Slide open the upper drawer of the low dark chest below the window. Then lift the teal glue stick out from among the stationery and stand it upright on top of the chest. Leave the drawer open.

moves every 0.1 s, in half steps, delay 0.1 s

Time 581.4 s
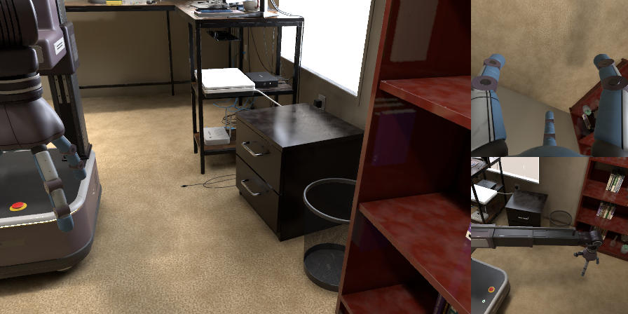C524 R435566367500600500597500524142t500418647i571541647m429541647e421504387

hold
R505500504t500506500i495497500m505497500
R513500509t500512500i490494500m510494500
R524500518i490494500m510494500
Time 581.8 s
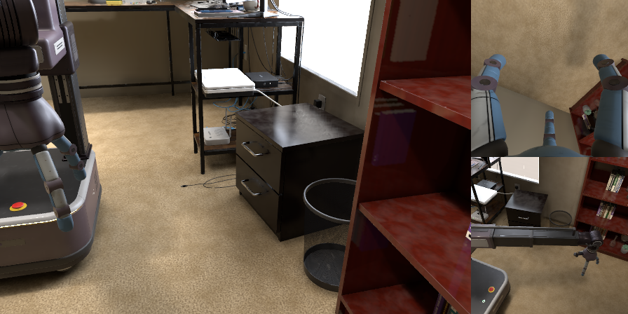C524 R436566368500600500597500524131t500427647i564537647m436537647e421504388

R533500526498500499500t500509499i491495499m509495499
R543500533498498499500t500506500i491495500m509495500
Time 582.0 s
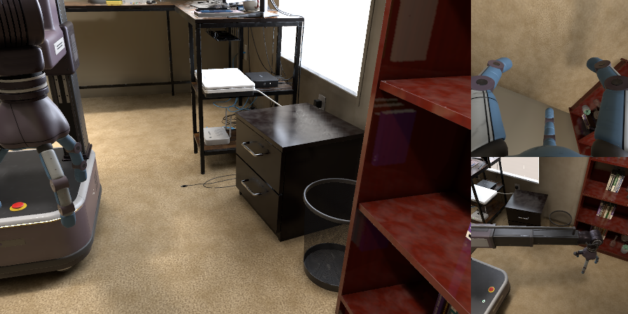C524 R439566370500600500597500524120t500432647i558534647m442534647e423504389

R550500541t500506500i490495500m510495500
R558500549500498497500t500506500i490494500m510494500
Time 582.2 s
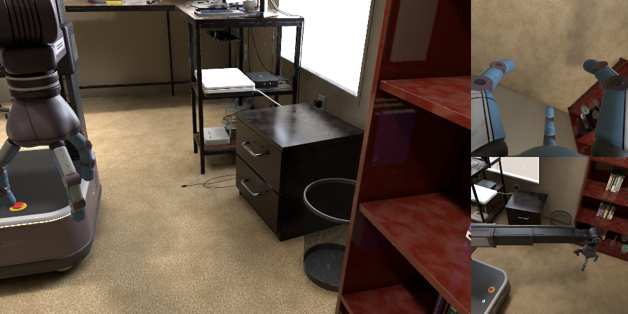C524 R443566373500600499597500525109t500435647i553531647m447531647e426504392

R565500557500498497500t500507500i490494500m510494500
R574500565498498496500t500507500i490494500m510494500
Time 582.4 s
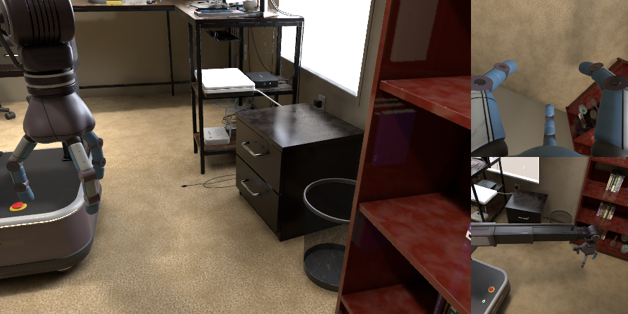C524 R448566377501600499597499525097t500439647i547527647m453527647e430504395

R579500572t500508500i490494500m510494500
R586500582498498496500t500508500i490494500m510494500
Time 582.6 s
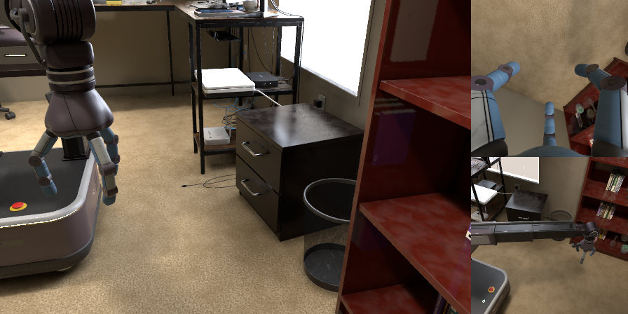C524 R454566382502600498597499525085t500444647i541524647m459524647e434504400

R589500592498498496500t500509500i491495500m509495500
R594500602499496494500t500509500i496497500m504497500
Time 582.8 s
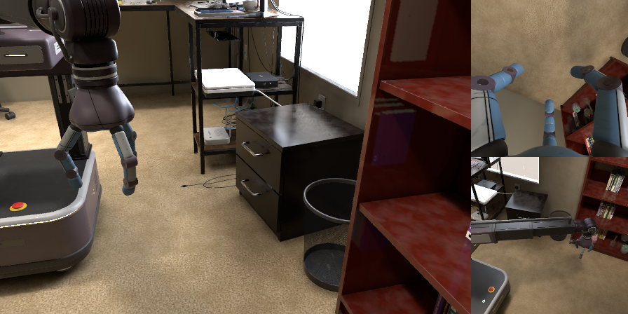C524 R461566389503600498597498526074t500449647i536521647m464521647e440504406

R600500611t500509500i497498500m503498500
R599500619499496494500t500507500
